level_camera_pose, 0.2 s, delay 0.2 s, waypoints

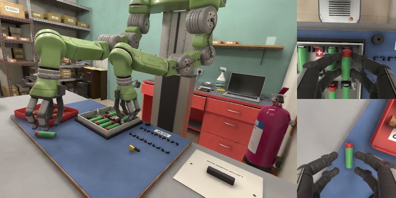R -318 248 457, -6 99 -15, 4 16 99, 32, tips 19 -24 147, 18 24 147, -18 24 147, -18 -24 147. L -67 264 602, 11 98 14, 80 0 -60, 16, tips 19 16 146, 18 -16 146, -18 -17 146, -18 14 146. Base. Camera 314, 2 28 96, 100 -9 0
R421562364494599485504516599032t500500500i500500500m500500500r500500500 L483566400511598514580500440016t500500500i500500500m500500500r500500500 B500500500

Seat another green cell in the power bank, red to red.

Rm500499500r500501499 L484562401500600500580500440023t500503500i500496500m500497500r500506500 B500500501
